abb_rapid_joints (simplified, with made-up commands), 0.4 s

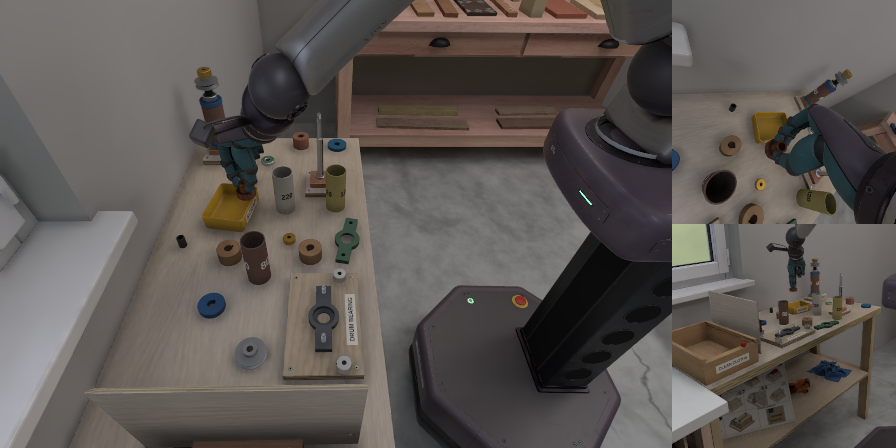R joints -6 49 -2 85 126 -33 -86, 669 -27 156, 0 0 -100, 70 -72 0, 12, tips 15 31 124, 24 58 126, 7 58 125, -10 43 56, -22 42 51. Torso joints 647. Base. Camera 506 493 572, 0 -71 -70, -100 -1 2
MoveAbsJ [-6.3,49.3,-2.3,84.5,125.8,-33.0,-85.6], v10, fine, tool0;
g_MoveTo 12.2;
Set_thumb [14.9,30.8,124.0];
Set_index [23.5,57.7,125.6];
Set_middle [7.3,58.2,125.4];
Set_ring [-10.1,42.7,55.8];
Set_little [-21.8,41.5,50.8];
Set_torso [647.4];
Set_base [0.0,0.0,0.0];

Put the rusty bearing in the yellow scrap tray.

MoveAbsJ [-1.2,64.4,-2.9,63.8,132.8,-42.2,-85.0], v300, fine, tool0;
g_MoveTo 0.0;
Set_thumb [18.0,58.0,113.0];
Set_index [20.7,41.9,118.7];
Set_middle [5.7,44.2,118.3];
Set_ring [-10.6,42.0,56.2];
Set_little [-21.0,40.7,51.6];
Set_base [0.1,-0.1,0.0];
